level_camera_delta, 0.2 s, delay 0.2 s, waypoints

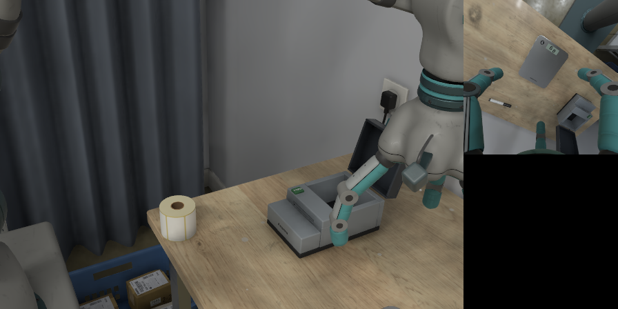R 226 403 492, 0 100 0, -48 0 87, 162, tips 0 -91 179, 78 45 179, -78 45 179. Camera 668, 0 51 86, 100 0 0

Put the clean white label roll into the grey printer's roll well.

R400520600500482501456t500516500i477487500m523487500
